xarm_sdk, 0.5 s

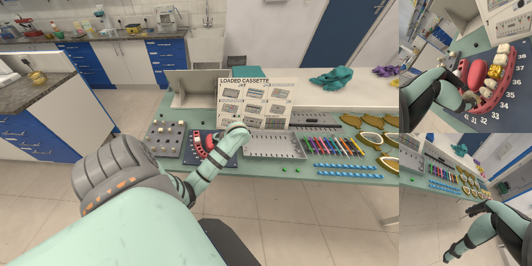R 439 -225 1040, 0 0 -100, 100 0 0, 81, tips 13 -10 103, 18 89 104, 3 90 105. L 391 358 865, 0 0 -100, 7 -100 0, 8, tips 13 -24 104, 13 -52 106, 5 -37 53. Base. Head 52 45. Camera 79 64 1429, 39 55 -74, 78 -62 -5
right.set_servo_cartesian([438.8, -225.0, 1040.5, -179.9, 0.0, 90.0])
right.set_gripper_position(850)
right.move_thumb(12.6, -10.3, 103.3)
right.move_index(17.8, 89.0, 104.3)
right.move_middle(3.4, 89.6, 105.3)
left.set_servo_cartesian([390.6, 357.7, 865.5, 180.0, -0.1, 3.9])
left.set_gripper_position(87)
left.move_thumb(12.8, -24.0, 104.1)
left.move_index(12.7, -52.5, 105.6)
left.move_middle(5.2, -37.2, 52.9)
base.move(0.0, 0.0, 0.0)
head.move(51.5, 44.9)

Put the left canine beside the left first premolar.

right.set_servo_cartesian([438.9, -225.1, 1040.5, -179.9, 0.0, 90.0])
left.set_servo_cartesian([390.3, 357.1, 834.4, 180.0, 0.0, 3.9])
left.set_gripper_position(0)
left.move_thumb(13.8, -36.8, 100.4)
left.move_index(15.0, -39.7, 101.6)
base.move(0.0, -0.3, 0.0)
